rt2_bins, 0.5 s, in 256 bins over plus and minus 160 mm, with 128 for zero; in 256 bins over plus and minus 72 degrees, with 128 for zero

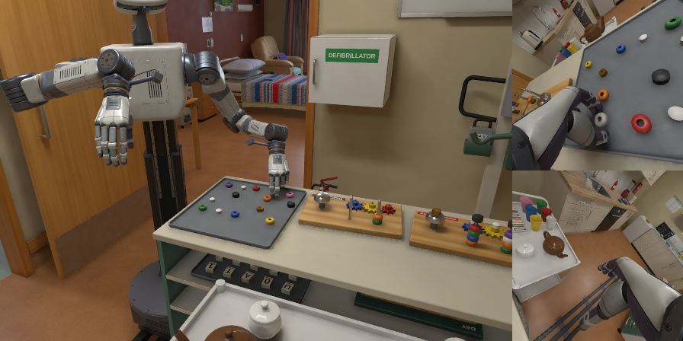R 625 21 329, 0 0 -100, 100 0 0, 96, tips 15 -12 123, 21 106 124, 4 106 125, -13 107 122, -28 104 102. L 271 452 21, 0 0 -100, -100 10 0, 40, tips 15 -19 124, 24 -74 125, 7 -74 125, -10 -40 66, -22 -39 59. Base. Camera 1531 250 640, -92 10 -39, 12 99 -2

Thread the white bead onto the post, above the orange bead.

0 128 128 128 128 128 128 0 128 128 128 128 128 128 128 128 128 128 128 128 128 128 128 128 128 126 128 128 128 196 128 118 128 128 137 128 128 138 128 128 128 128 128 128 128 128 128 128
